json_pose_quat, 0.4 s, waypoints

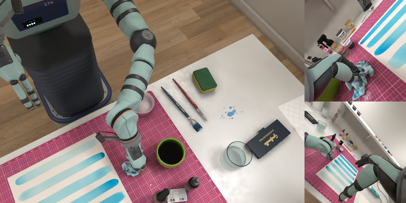R 528 -115 1091, 0 0 -100, 100 0 0, 81, tips 13 -10 103, 18 89 104, 3 90 105. L 741 43 766, 0 0 -100, -100 0 0, 0, tips 12 -31 106, 18 -42 105, 4 -40 105. Camera 899 -40 1579, -36 28 -89, 52 85 5
{"right": {"position": [0.528, -0.115, 1.091], "rotation": [0.001, -0.707, -0.707, 0.001], "gripper": 0.081, "thumb": [0.013, -0.010, 0.103], "index": [0.018, 0.089, 0.104], "middle": [0.003, 0.090, 0.105]}, "left": {"position": [0.741, 0.043, 0.766], "rotation": [0.000, -0.707, 0.707, 0.000], "gripper": 0.000, "thumb": [0.012, -0.031, 0.106], "index": [0.018, -0.042, 0.105], "middle": [0.004, -0.040, 0.105]}}

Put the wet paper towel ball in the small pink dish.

{"right": {"position": [0.528, -0.114, 1.090], "rotation": [0.000, -0.707, -0.707, 0.001]}, "left": {"position": [0.736, 0.048, 0.790], "rotation": [-0.001, -0.708, 0.707, 0.000], "gripper": 0.001, "thumb": [0.013, -0.040, 0.103], "index": [0.018, -0.038, 0.104], "middle": [0.004, -0.038, 0.104]}}
